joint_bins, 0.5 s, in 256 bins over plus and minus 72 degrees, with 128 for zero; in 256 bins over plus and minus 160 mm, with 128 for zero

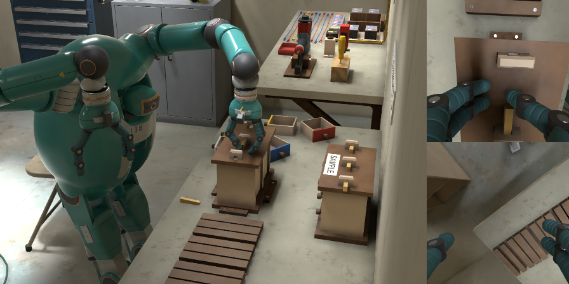R joints 83 107 -53 102 112 -105 -44, 351 -463 285, 0 0 -100, 42 91 0, 104, tips 0 -61 146, 12 60 146, -12 60 147. L joints 117 17 -91 52 114 -86 66, 528 -68 175, 0 0 -100, -99 -17 0, 18, tips 0 18 145, 12 -17 147, -12 -17 147. Torso joints 478. Base. Camera 1092 -1368 885, -41 80 -44, 90 45 -2

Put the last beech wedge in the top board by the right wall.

128 128 128 128 128 128 128 211 128 128 128 128 128 128 128 128 128 128 136 126 138 129 131 130 38 128 128 128 128 128 128 128 128 128 128 128 128 128
